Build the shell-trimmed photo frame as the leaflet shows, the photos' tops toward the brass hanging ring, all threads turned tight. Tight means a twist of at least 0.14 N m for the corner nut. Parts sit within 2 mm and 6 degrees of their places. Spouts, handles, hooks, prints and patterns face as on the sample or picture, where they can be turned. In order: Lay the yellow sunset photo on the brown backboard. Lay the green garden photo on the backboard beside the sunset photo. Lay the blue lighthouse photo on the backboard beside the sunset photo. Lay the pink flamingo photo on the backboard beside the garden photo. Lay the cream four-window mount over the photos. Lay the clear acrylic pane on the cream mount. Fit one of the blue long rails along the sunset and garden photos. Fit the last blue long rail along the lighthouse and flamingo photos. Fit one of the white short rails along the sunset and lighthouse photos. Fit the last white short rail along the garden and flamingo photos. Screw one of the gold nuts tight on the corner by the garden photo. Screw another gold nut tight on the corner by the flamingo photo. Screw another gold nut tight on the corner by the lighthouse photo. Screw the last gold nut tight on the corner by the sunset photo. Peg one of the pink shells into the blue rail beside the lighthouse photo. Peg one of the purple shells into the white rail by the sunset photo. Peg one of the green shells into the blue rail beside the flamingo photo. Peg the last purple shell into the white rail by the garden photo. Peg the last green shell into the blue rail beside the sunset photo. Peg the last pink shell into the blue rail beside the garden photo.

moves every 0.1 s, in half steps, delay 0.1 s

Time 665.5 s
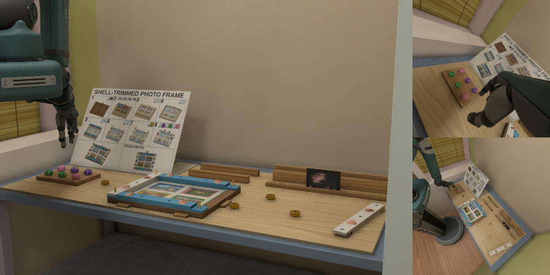C511 R397570615494600503521498598029t515516624i515577626m506543574e399431595

R621496456503550506500
R621496458503550506500
R621496461504550504500
R623498460506550503500
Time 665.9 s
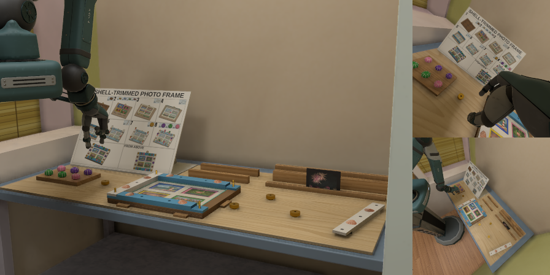C511 R417569608491599508550497587029t515516624i515577626m506543574e414431591

R621498450506550503500
R619496443506550503500
R619496443506550503500
R625496445507550504500
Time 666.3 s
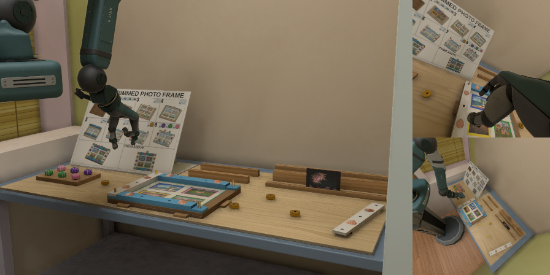C511 R444568597492598516579496561029t515516624i515577626m506543574e436431579

R633496445507550504500
R637496443509548502500
R639496442508546500500
R637496443508544500500
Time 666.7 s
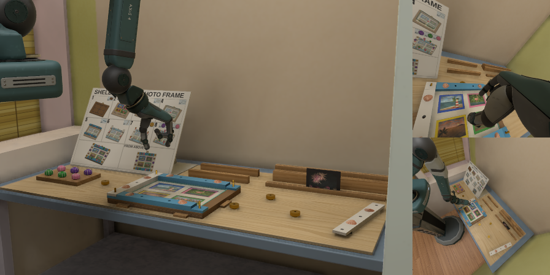C511 R470567587497597524595496530029t515516624i515577626m506543574e448430564

R639496442510542501500
R637496443510540501500
R639496442508536500500
R637496441508534500500
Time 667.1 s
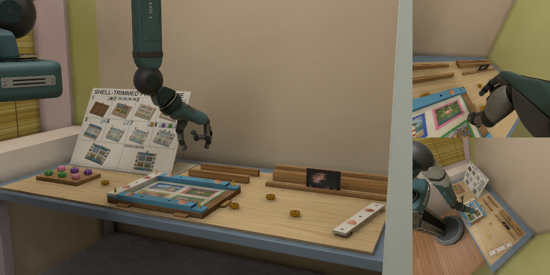C511 R498567577503595531600496502029t515516624i515577626m506543574e456432552

R637494441508532500500
R636494442510530498500
R636496442510530498500
R636496442510528498500
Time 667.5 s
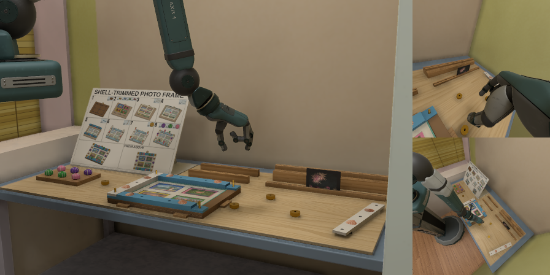C511 R525565566511593536598496480029t515516624i515577626m506543574e462436543

R636496442510526498500
R636494442510524498500
R634494443510524495500
R634496443510522495500
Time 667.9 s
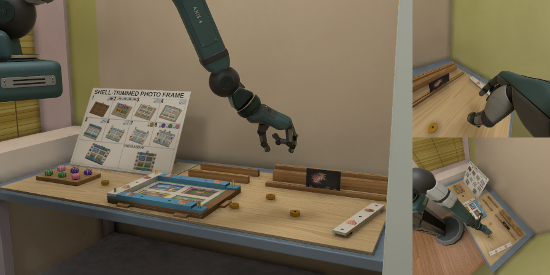C511 R553564555518590540593498463029t515516624i515577626m506543574e468445536

R633496445510520495500
R633496445510520495500
R630496445511520497500
R621496450508518497500
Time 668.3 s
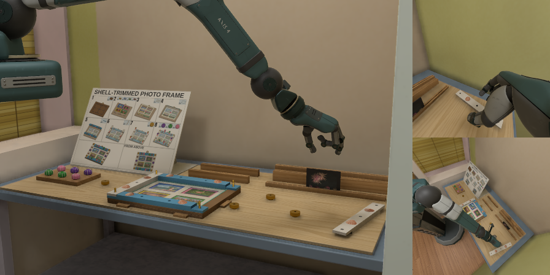C511 R577564546525587543587499451029t515516624i515577626m506543574e472457531

R596496460507512495500
R565498473504508496500
R532500486503504497500
R512500495501502499500
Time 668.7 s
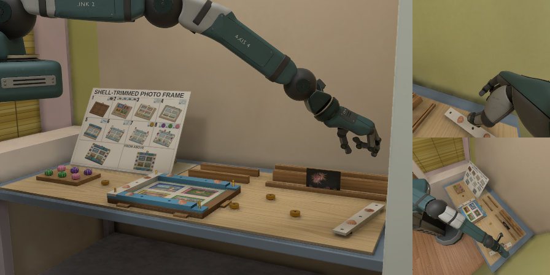C511 R594563539529585544583500444029t515516624i515577626m506543574e476476528

hold
hold
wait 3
R499500501
hold
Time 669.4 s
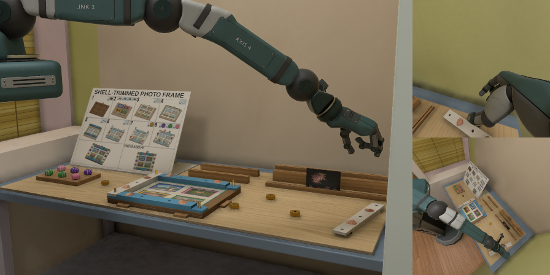C511 R595563539530584545583500444029t515516624i515577626m506543574e476479527

hold
hold
R500504500
R500514500e500514500
R500528500e500528500
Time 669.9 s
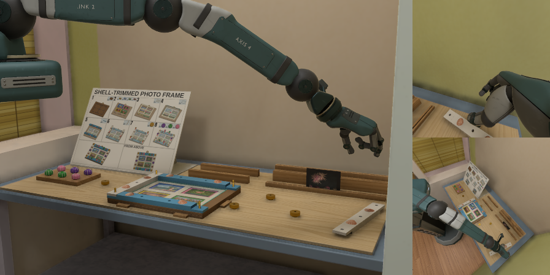C511 R595564539530584545583500444029t515516624i515577626m506543574e476480527

R500542500e500542500
R500550500e500550500
R500552500e500552500
R500550500e500550500
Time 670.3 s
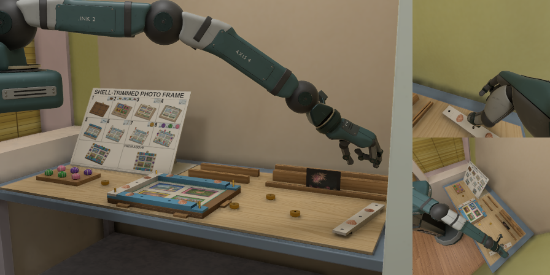C511 R595573539530584545583500444029t515516624i515577626m506543574e476490527

R500544500e500546500
R500538500e500538500
R500536500e500538500
R500536500e500536500
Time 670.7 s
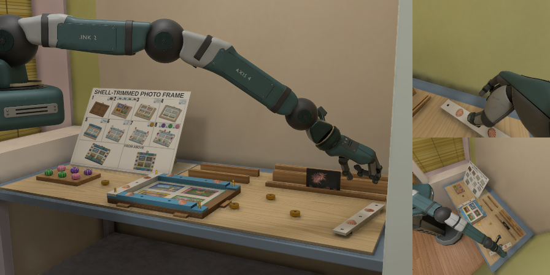C511 R595582539530584545583500444029t515516624i515577626m506543574e476499527

R500534500e500534500
R500532500e500532500
R500532500e500532500
R500534500e500532500
